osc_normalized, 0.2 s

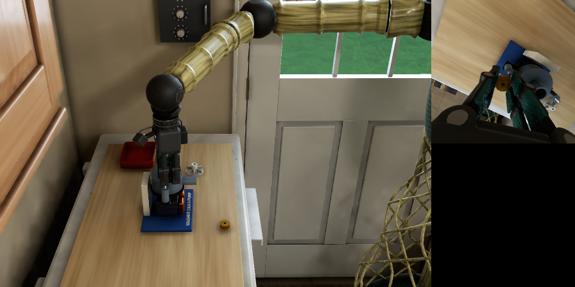R 895 -130 1039, 1 0 -100, -9 -100 0, 23. Base. Camera 1138 869 1738, -30 -81 -51, -94 35 0

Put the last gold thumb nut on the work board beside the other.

[-0.128, 0.156, -0.088, -0.003, 0.001, -0.057, 0.67, 0.000, 0.000, 0.000]
